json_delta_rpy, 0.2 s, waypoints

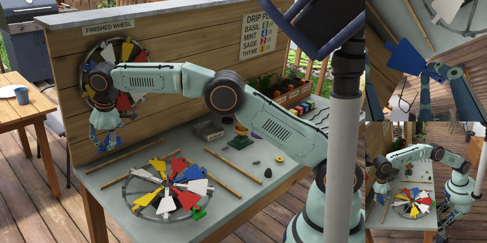R 616 253 1025, 14 -1 -99, -28 96 -5, 72, tips 0 -108 131, 10 4 147, -12 4 147. Base. Camera -97 822 1607, 50 -71 -49, -82 -58 0

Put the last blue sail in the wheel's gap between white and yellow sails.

{"arm": {"position": {"x": -16.5, "y": -2.1, "z": 5.0}, "rotation": {"roll": 3.4, "pitch": 1.1, "yaw": -24.5}, "grip": 0.40, "thumb": {"thumb_x": 0.0, "thumb_y": 0.8, "thumb_z": 0.0}, "index": {"index_x": -18.2, "index_y": -2.0, "index_z": -9.5}, "middle": {"middle_x": 18.2, "middle_y": -1.2, "middle_z": -8.7}}, "base": {"forward": -0.2, "left": -0.1, "turn_left": 0.0}}
